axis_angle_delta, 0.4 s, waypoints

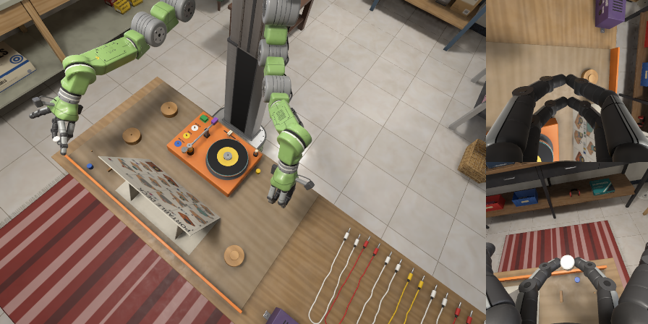R 865 -142 301, 77 -1 -64, -9 -99 -8, 126, tips 18 -98 131, 18 104 128, -18 17 150, -18 -16 149. L 544 581 277, 33 27 -91, 94 -4 33, 0, tips 19 5 146, 18 -8 146, -18 -5 146, -18 8 145. Base. Camera 872 578 1114, -39 -19 -90, -61 79 10

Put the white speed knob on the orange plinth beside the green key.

right position: -0.1 0.8 0.1; rotation: -0.93 0.00 0.37 0.3; thumb: 0.0 0.0 0.0; index: 0.0 0.0 -0.1; middle: 0.0 -1.0 -0.3; ring: 0.0 0.8 -0.2
left position: -0.1 0.7 -0.4; rotation: -0.93 -0.34 0.13 0.4; thumb: 0.0 -0.2 -0.2; index: 0.0 0.4 -0.1; middle: 0.0 0.4 -0.1; ring: 0.0 -0.2 -0.1
base: -0.1 -1.1 -0.1
